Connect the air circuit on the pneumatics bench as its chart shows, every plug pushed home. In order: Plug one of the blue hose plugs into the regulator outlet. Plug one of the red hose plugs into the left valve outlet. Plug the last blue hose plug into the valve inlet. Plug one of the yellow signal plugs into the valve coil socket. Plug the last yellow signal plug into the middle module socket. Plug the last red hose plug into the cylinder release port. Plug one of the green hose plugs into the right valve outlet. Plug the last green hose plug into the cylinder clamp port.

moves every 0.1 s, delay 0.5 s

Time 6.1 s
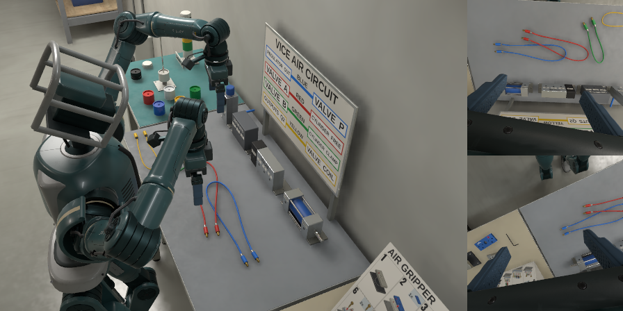C540 R479704462500600500477500597110e456671393 L489701549500600500477500597110e425661586

L504496477480493497500e495507513
L505492475476491497500e494507515
L505487474473490498500e493508516
L506481475471488499500e492510517
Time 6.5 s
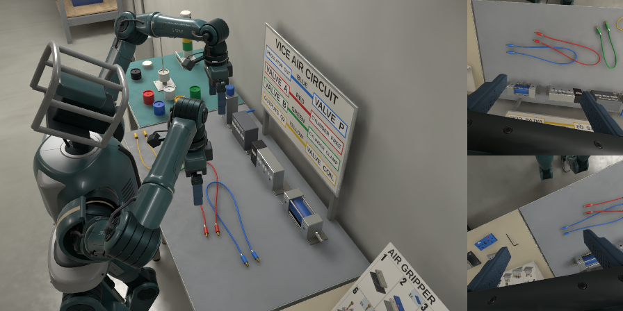C540 R479704462500600500477500597110e456671393 L490702545503599488474512596110e425662588

L507475477469486501500e492512518
L509469480466484502500e491513519
L511464486464483504500e490514520
L512459494462481506500e489516521
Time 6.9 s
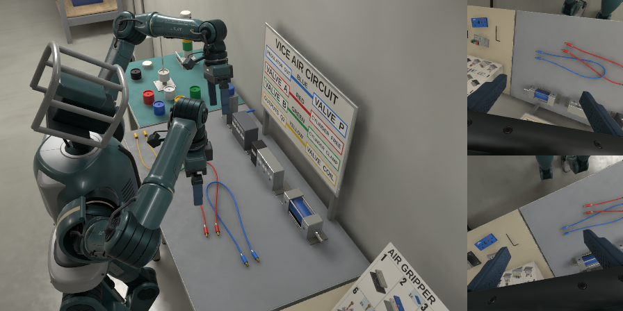C540 R479703462500600500477500597110e456671393 L492700536510591460466540585110e423665593

L514456503460479509500e487517521
L517456513459478511500e487518520
L520458525458478514500e486520520
L521463536457478516500e486521519
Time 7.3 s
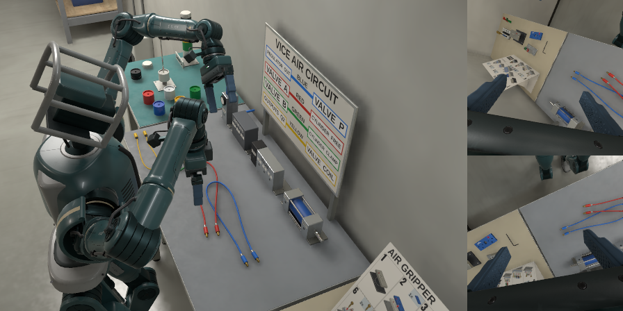C540 R479704462500600500477500597110e456671393 L495690525522565427451572550110e419669600

L522472547457477519500
L522483556457477522500
L520496563457477523500
L517510566458477525500
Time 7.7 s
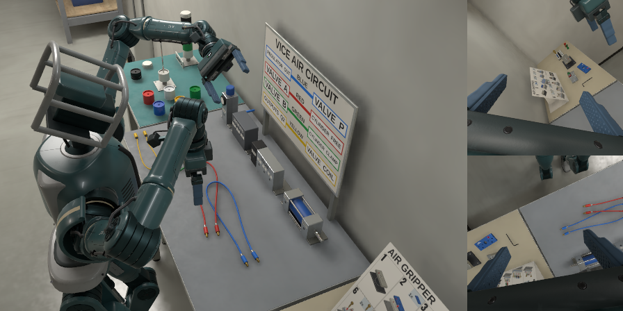C540 R479703462500600500477500597110e456671393 L502672526542520412436576487110e414676609

L513525566459478527500e482523513
L507539563460479529500e484524511
L500552558462480530500
L493562550463480531500
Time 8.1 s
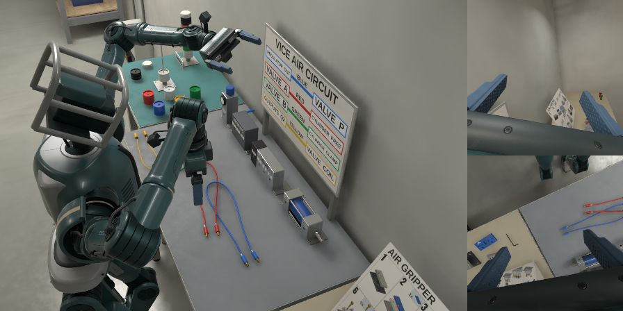C540 R479704462500600500477500597110e456671393 L511660545570484431436528428110e407686617

L485566542463481531500
L477562536459481530500
L470557530454480529500
L464553522454480528500
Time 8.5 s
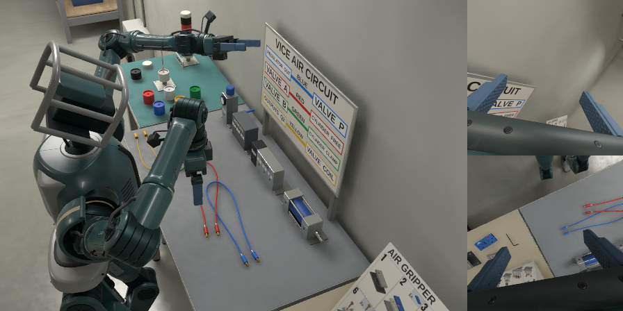C540 R479703462500600500477500597110e456671393 L516669573594486470467457416110e399696623

L460551513458480528500
L458547506462481527500
L456542500467482526500
L455538496471483525500
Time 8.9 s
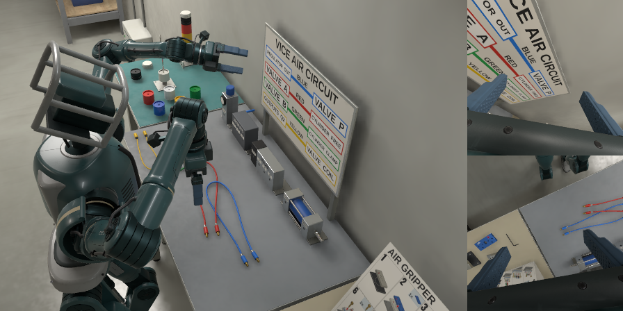C540 R479704462500600500477500597110e456671393 L509696592598521497517413454110e391707626

L455532494475484524500
L457527492478486523500
L460522491481488521500
L463518492485490518500
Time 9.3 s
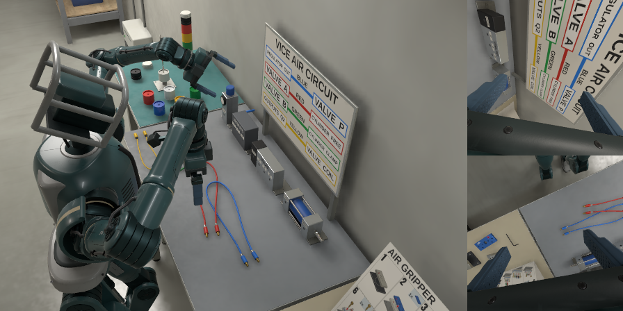C540 R479703462500600500477500597110e456671393 L492718598582557499556420523110e384716626

L467513493488492516500
L472510494491493514500
L478508495493494512500
L483505496495496509500
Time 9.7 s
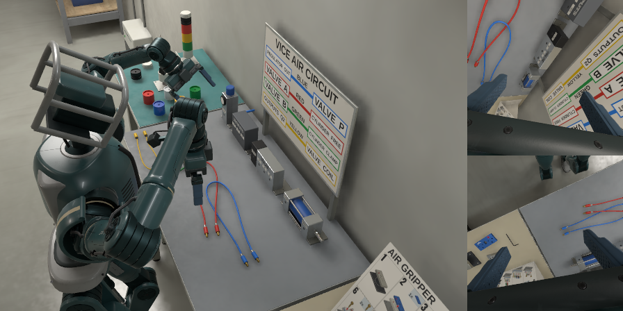C540 R479703462500600500477500597110e456671393 L473733596559580489567460563110e379724626

L488503498497498506500
L494502499498499503500
hold
hold
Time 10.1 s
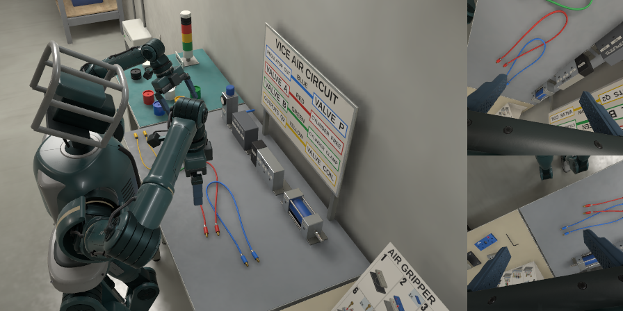C540 R479703462500600500477500597110e456671393 L458739592540589479563489577110e375729625

R500501499 L502501498500500500486
R503509491500500499500 L509506488500501500500
R506519482501500498500 L517512476500503500472
R508527474501500497500 L525518465500505500500
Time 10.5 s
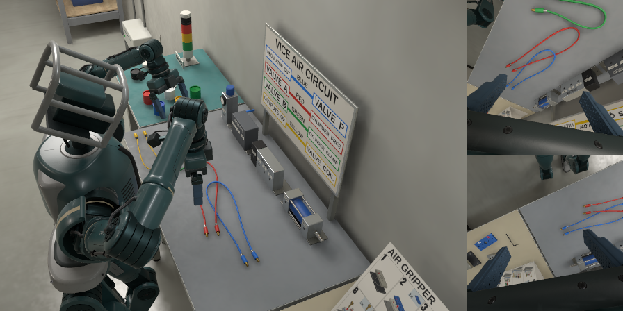C540 R479703462500600500477500597110e456671393 L452741591533591475560500580110e374730624

R509532469501500497500e494530471 L529521459500506499477
R510535467501500497500e491534470 L532523455499506499500
R511537465501500496500e491541470 L533524453499506499481
R511537464500500496500e493548471 L534525452499506499500
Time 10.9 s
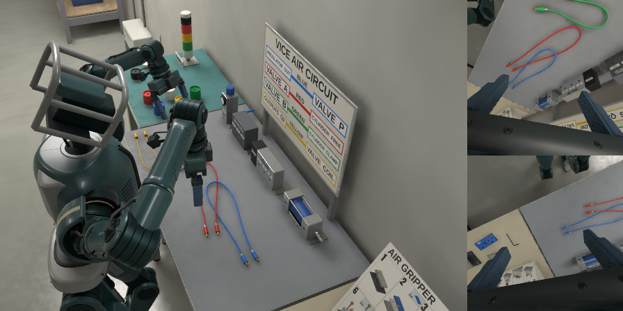C540 R479705461501600500477500597110e456672392 L454742589533591475561500579100e375729625

R510536465500500496500 L534524451499506499480
R509532469500500496500 L534524452499507498500e563470481
R508527473500500497500 L534524452499507498484e564479476
R506522479500500498500 L534524452499506498500e563487472
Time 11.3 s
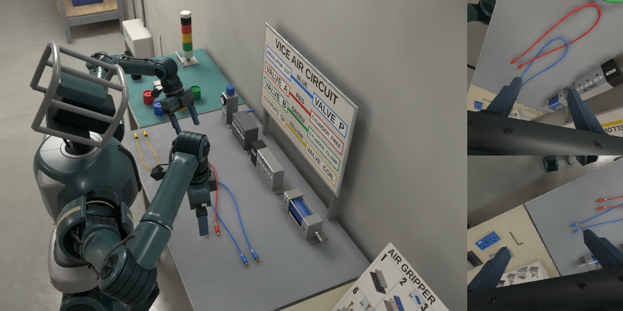C540 R483718448505600502477499597110e454685379 L466751573530591472567500574068e387717627

R505517484500500498500 L534525452499506499500e561495468
R503509491 L535524452499507499500e557501465
L535524452499507498500e553508462
L534524452499506498500e548512460
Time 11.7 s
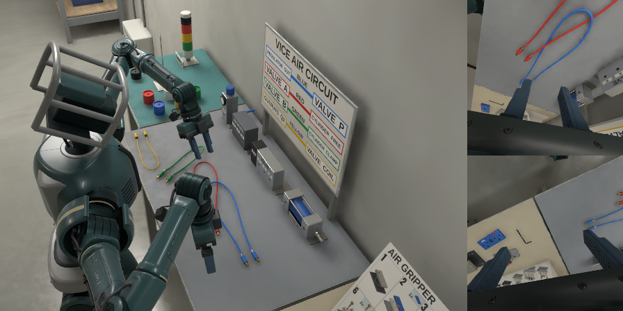C540 R488734433511599503477500597110e449705369 L480761552528591468574501567040e412702622

L534525452498506499500e543517459
L534527453498507499500e539522457
L532529456499506498500
L528530462499506498500
